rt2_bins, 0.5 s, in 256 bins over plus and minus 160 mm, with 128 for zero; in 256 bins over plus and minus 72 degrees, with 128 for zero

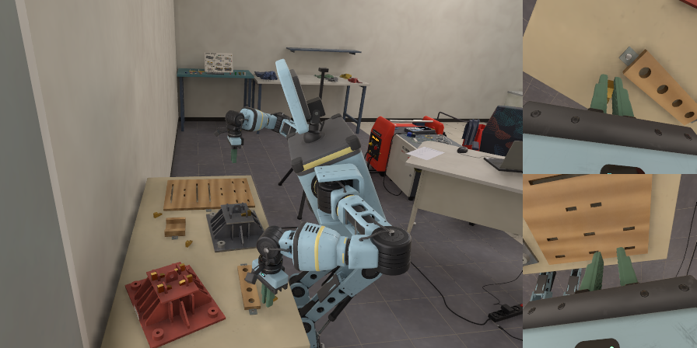R 439 -352 1011, 1 1 -100, 26 -97 -1, 22. L 270 493 896, 0 0 -100, 61 -79 0, 9. Base. Camera 320 1347 1677, -1 -92 -40, -100 -1 5

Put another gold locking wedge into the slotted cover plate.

0 128 128 128 128 128 128 204 155 64 143 128 128 68 255 128 128 128
